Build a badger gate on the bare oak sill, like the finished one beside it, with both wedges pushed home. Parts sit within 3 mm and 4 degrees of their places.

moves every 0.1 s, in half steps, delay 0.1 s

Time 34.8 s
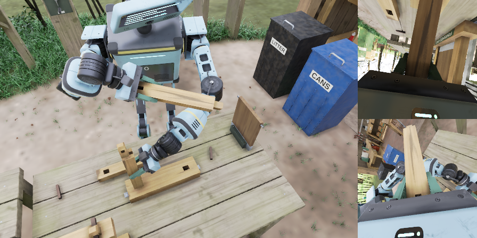C552 R474635380577562516478549416045e387652410 L438720349419550468537500407045e528677427

L500530500
L500526500
L501516502
L501506502
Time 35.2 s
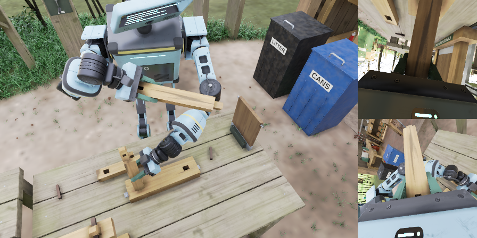C552 R474635380577562516478549416045e387652410 L438725348419550468537500407045e527681427

hold
hold
hold
L500498500
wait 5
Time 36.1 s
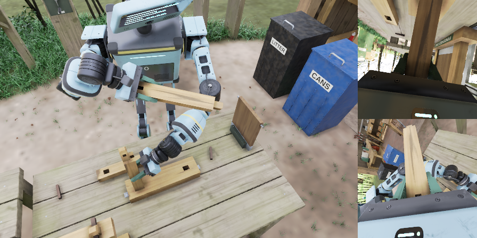C552 R474635380577562516478549416045e387652410 L438725348419550468537500407045e527681427

hold
hold
L500500500500500500516
hold
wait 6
